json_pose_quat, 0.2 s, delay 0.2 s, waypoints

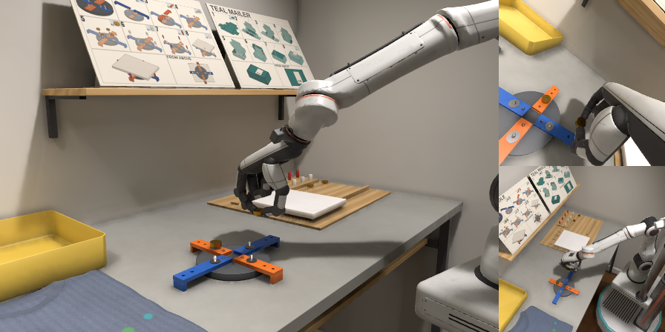R 466 372 79, 0 -1 -100, 97 22 0, 8, tips 25 46 154, 25 86 156, 9 64 89, -15 61 79, -31 59 72. Base. Camera -263 913 358, 81 -56 -18, -57 -82 0
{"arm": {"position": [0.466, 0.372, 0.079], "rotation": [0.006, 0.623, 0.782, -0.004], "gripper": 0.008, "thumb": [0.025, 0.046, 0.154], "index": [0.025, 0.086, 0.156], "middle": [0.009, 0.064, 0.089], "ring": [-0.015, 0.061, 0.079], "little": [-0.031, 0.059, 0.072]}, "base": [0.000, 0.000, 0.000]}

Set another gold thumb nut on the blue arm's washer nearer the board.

{"arm": {"position": [0.443, 0.411, 0.062], "rotation": [-0.005, 0.643, 0.766, -0.001], "gripper": 0.000, "thumb": [0.026, 0.054, 0.151], "index": [0.027, 0.078, 0.152], "middle": [0.009, 0.063, 0.090], "ring": [-0.014, 0.061, 0.080], "little": [-0.030, 0.059, 0.073]}}
